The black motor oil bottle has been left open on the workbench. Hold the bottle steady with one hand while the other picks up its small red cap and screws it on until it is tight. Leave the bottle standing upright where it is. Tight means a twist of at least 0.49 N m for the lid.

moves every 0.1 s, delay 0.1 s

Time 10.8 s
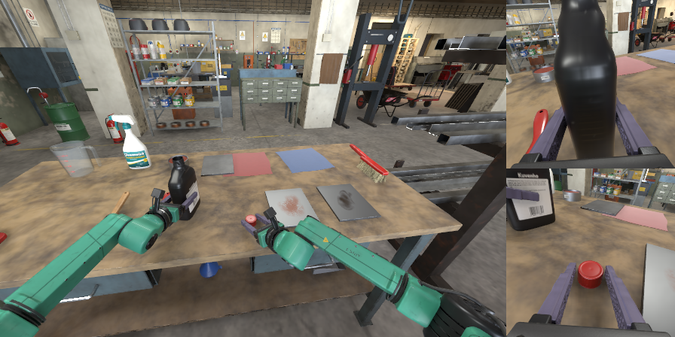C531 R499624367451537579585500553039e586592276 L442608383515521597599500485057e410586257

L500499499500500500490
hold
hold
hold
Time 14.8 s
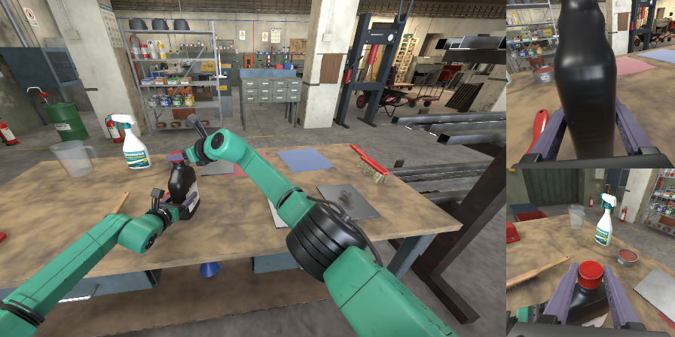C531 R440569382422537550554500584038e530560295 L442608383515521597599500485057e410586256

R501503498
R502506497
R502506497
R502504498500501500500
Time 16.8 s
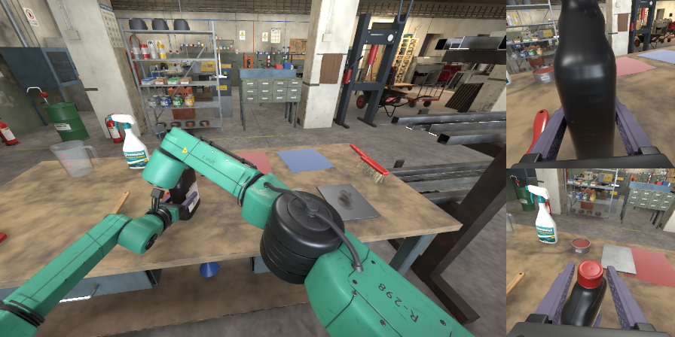C531 R441572383472537588595499531050e518550289 L442608383515520597599499485057e410586257

R501499498499481501500
R501499497500480501500
R500499497500481500500
R499498497500481500500
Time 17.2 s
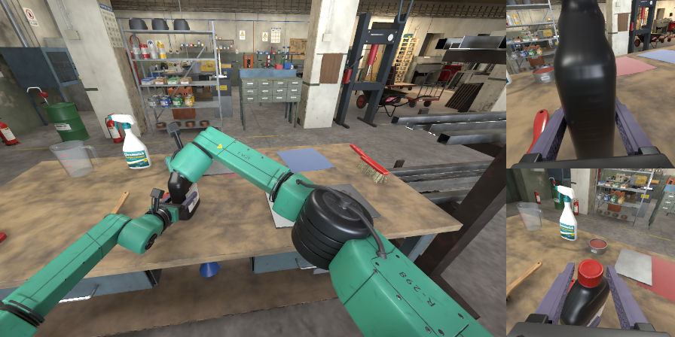C531 R441572382449538577584500555050e530553295 L442608383515520597599500485057e410586256

R500498497500481501500
R501498498501481501500
R501498498501481501500
R501499497501482501500
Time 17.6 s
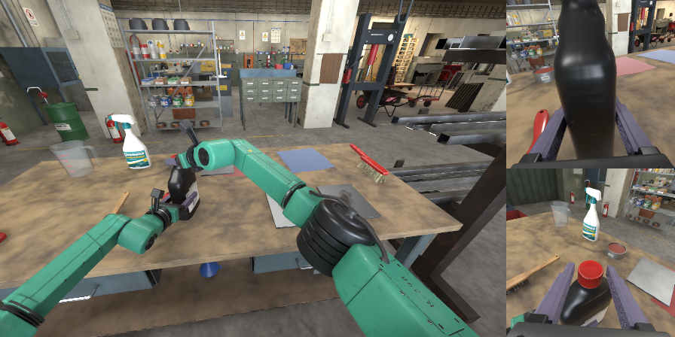C531 R440572382430539560565500576050e534560296 L442608383515520597599500485057e410586256

R501500497501489501500
hold
hold
R501498498500500500460
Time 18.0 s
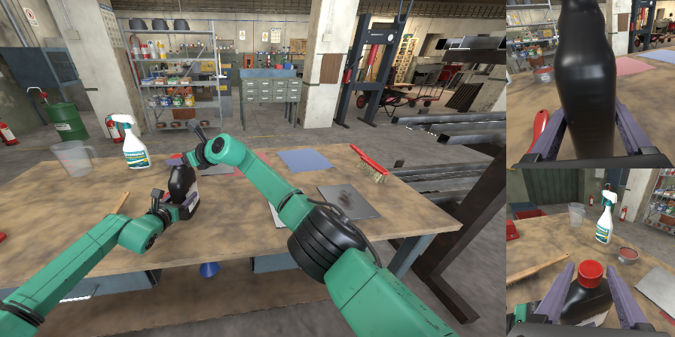C531 R440572382422538550554500584050e531562295 L442608383515520597599500485057e410586256

R502499498500500500460
R502499498500500500460
R502499498500500500461
R502499498500501500500
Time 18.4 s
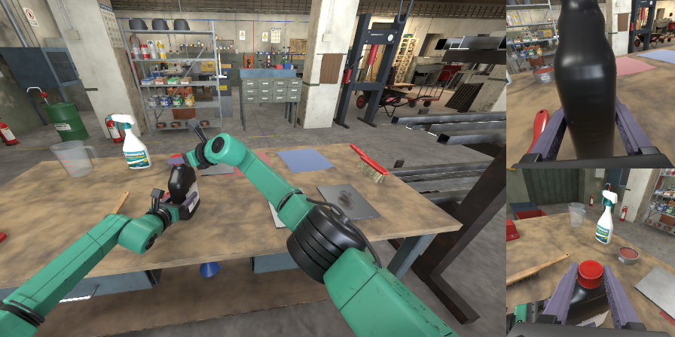C531 R440572382422538550554500584039e530562295 L442608383515520597599500485057e410586257

R502499499500508500500
R502499499500515500500
R503499499500518500500
R503500498500518500500
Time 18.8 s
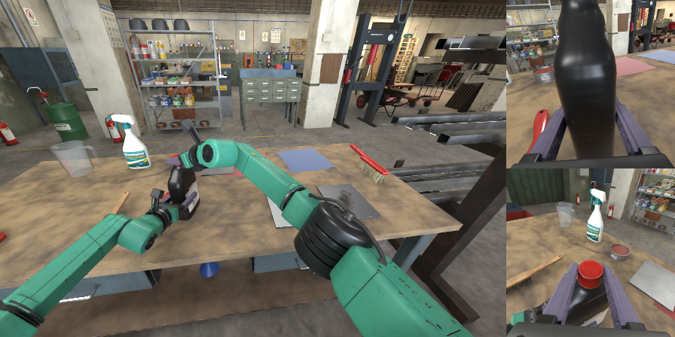C531 R440572382431538562567500575039e533561296 L442608383515520597599499485057e410586256

R503500498500518500500
R503500499500518500500
R503500499499518500500
R503500499500519500500
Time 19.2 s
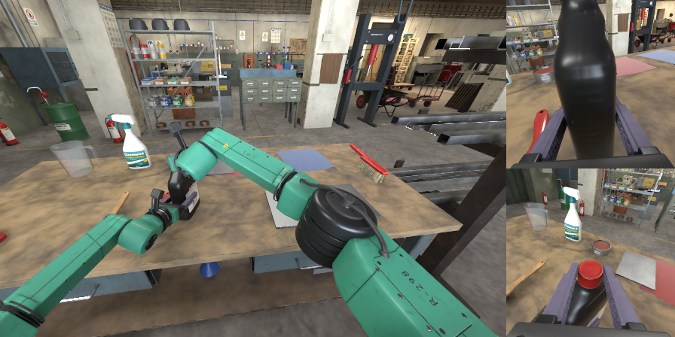C531 R441572382450537578584500554039e532553296 L442608383515520597599500485057e410586256

R503500499500519500500
R503499499500517500512
R503499499500511500500
hold
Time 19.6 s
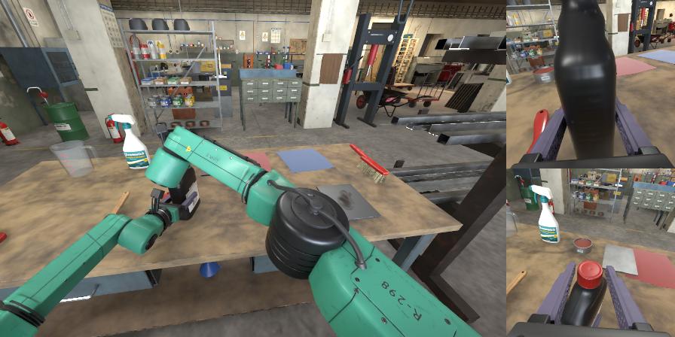C531 R441572383472537589595499530051e520549290 L442608383515520597599499485057e411586257

hold
R502499498500498501500
R501500497500492500500
R500500497500485500500
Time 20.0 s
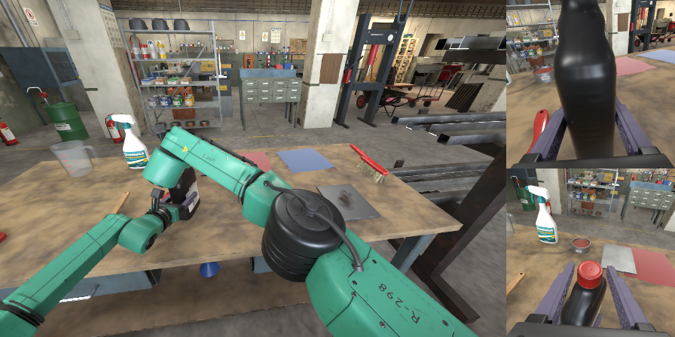C531 R441572383471537588595500531051e518549289 L442608383515520597599500485057e410586257

R501499498500482500500
R501499498500481500500
R499499497500480501500
R499499497500480501500
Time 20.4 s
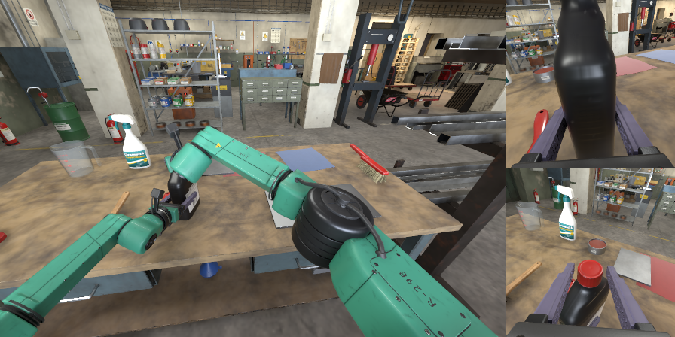C531 R441573382450538578584499555051e530552295 L442608383515520597599500485057e410586256

R500498497500481500500
R501498498500481501500
R501498498500481501500
R501499497501483501500
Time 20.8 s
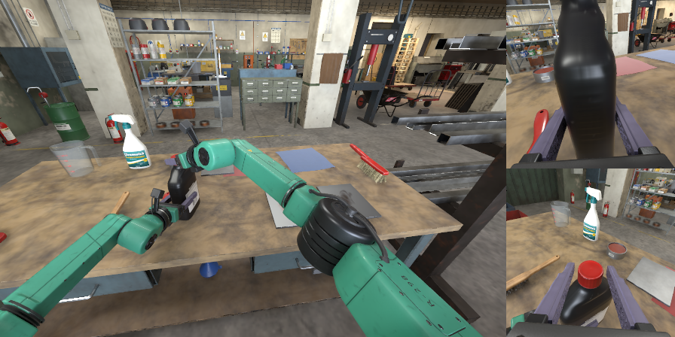C531 R440572382430539560565500576051e534559296 L442608383515520597599500485057e410586256

R501500497501489501500
R501500497
hold
hold
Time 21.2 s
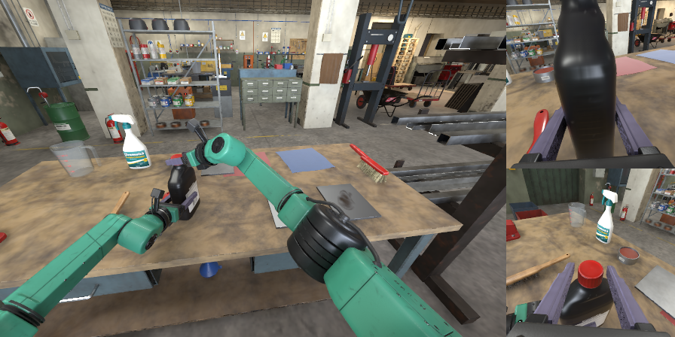C531 R440572382422538550554500584051e531561295 L442608383515520597599500485057e410586256

hold
hold
R502499497
R503499496
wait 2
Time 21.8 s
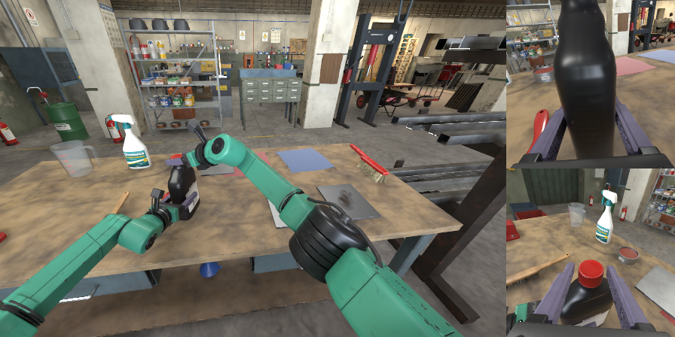C531 R440572381422538550554500584051e532562296 L442608383515520597599500485057e410586256

hold
R502499498500500500460
R502499498500500500460
R502498498500500500460
R502498498500500500460
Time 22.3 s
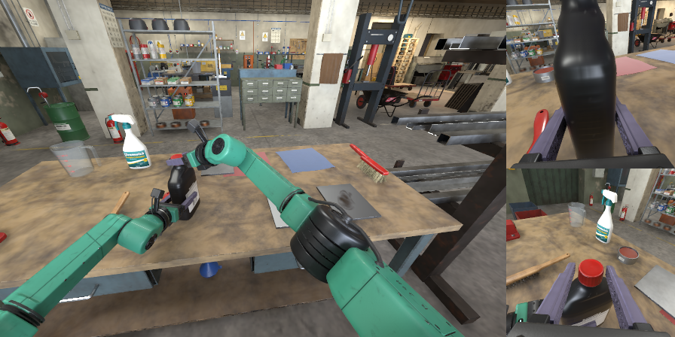C531 R440572381422538550554500584039e532562296 L442608383515520597599500485057e410586256

R501498498501500500490
R501498498501500500490
R502498498500503500490
R502498499500511500500
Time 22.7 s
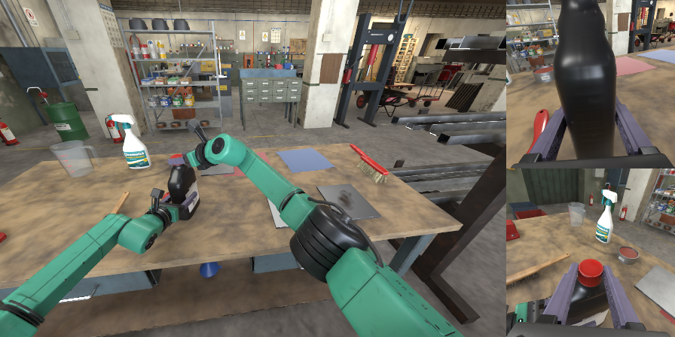C531 R440572381423538551555500584038e532562296 L442608383515521597599499485057e410586256

R502498499501517500500
R503499498501518500500
R503499498500517500500
R503499498500518500500e489486498
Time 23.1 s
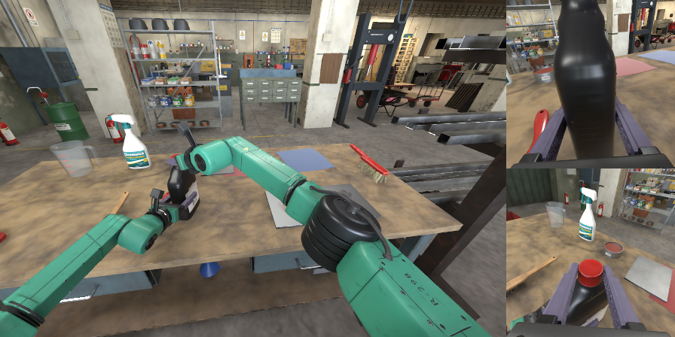C531 R440572382437538568573500568038e535558297 L442608383515520597599500485057e410586256

R503499499500519500500
R503499499500519500500
R504499499500518500500
R504499499500518500500
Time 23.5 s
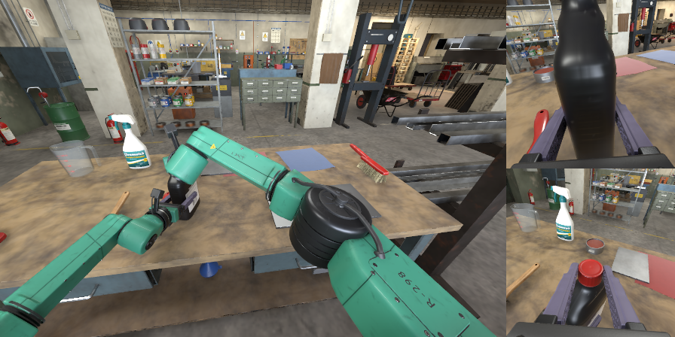C531 R441572382456538581588500548038e529551295 L442608383515520597599500485057e410586256

R504499499500515500512
R503499498501508500500
hold
R503499498500500500500
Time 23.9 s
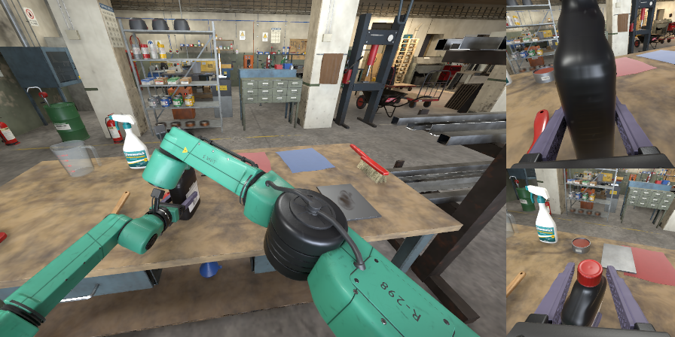C531 R442572382473537589596500529050e519549289 L442608383515520597599500485057e411586257

R502499499500496500500
R500499498500489500500
R500500497500483500500
R501499497500481500500
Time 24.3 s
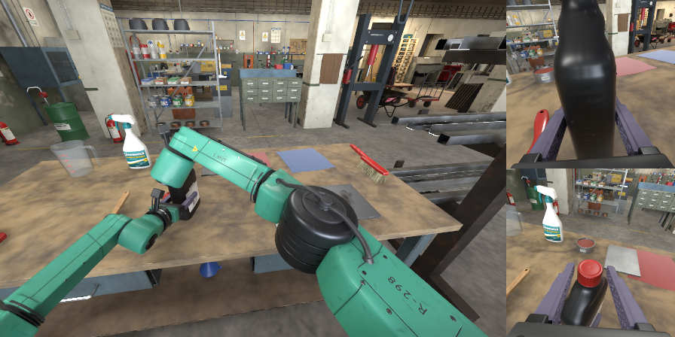C531 R442572382467537587593500536050e524550292 L442608383515520597599500485057e411586257

R500499497499481500500
R499499497500481500500
R499499497500481501500
R501498498500481501500
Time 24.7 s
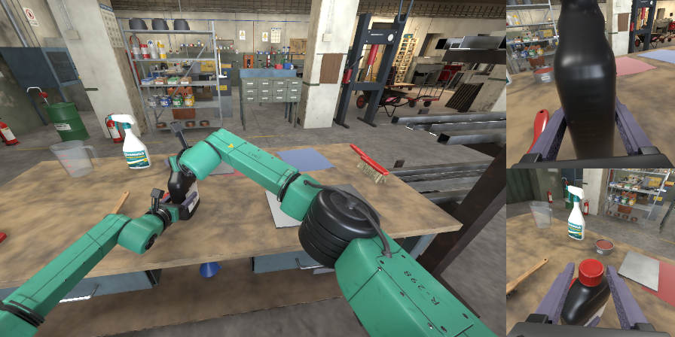C531 R441573382442538572578499563050e534554296 L442608383515520597599500485057e410586256

R502498498501481501500
R502499498501481501500
R501499497500484501500
hold
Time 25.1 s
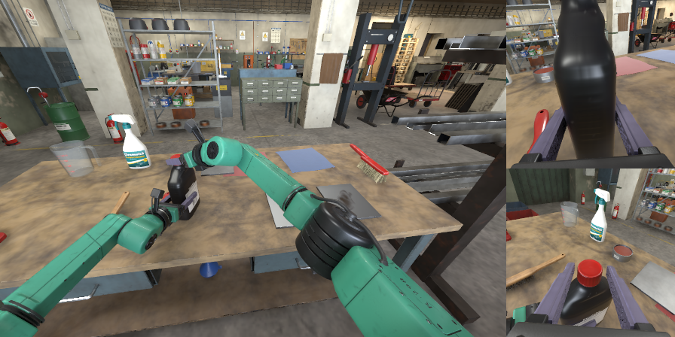C531 R441572382425538553558500582050e534561296 L442608383515520597599500485057e410586256

R500499497501498501500
hold
R502499498500500500460
R502499498500500500460
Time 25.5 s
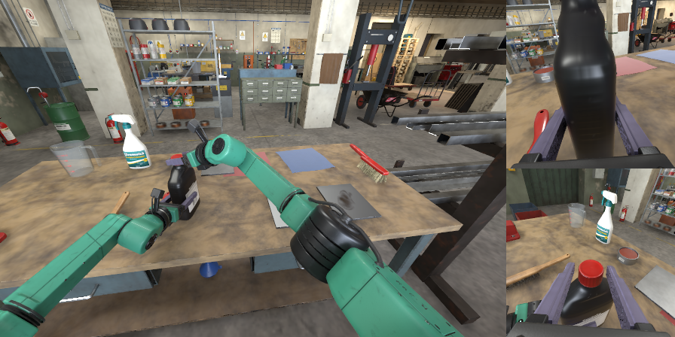C531 R440572381422537550554500584050e532562296 L442608383515520597599500485057e410586256

R502499498500500500460
R502499498500500500460
R502499498500500500490
R502499498500500500490
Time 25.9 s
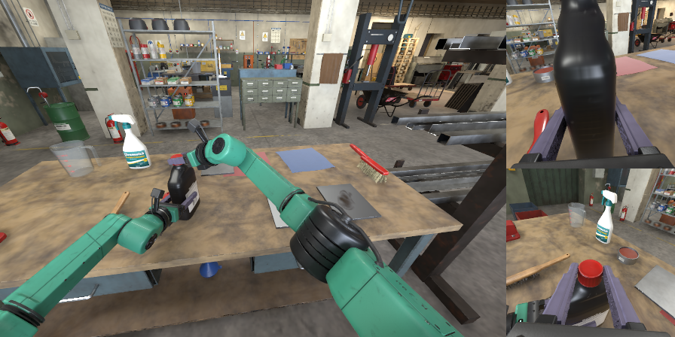C531 R440572381422538550554500584039e532562296 L442608383515520597599500485057e410586256

R502499498500504500490
R502499498500511500500
R502499499500516500500
R502500498500517500500
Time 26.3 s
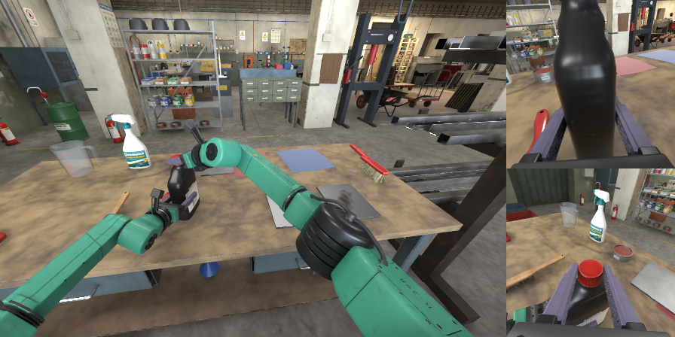C531 R440572382428538559564500577039e534562296 L442608383515520597599500485057e410586256

R503500498500518500500
R503500499500518500500
R503500499500518499500
R503500499500519500500
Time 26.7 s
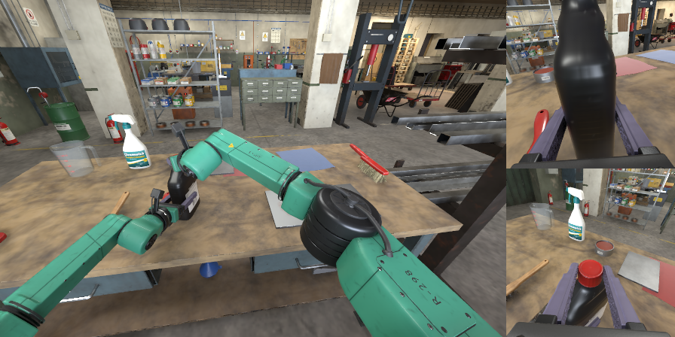C531 R441572382447537576582500557039e534553296 L442608383515520597599500485057e410586256

R504500499500519500500
R504500500500518499500
R504500499500515500511
R504500499500508500500
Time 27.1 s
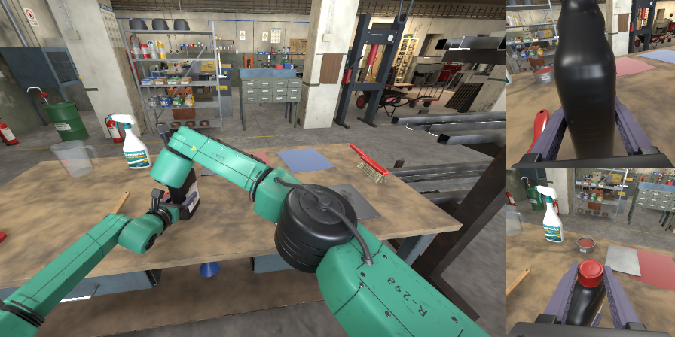C531 R441572382469537588594500533039e523549291 L442608383515520597599500485057e411586257

hold
hold
R501499498500496500500
R500499497500489500500
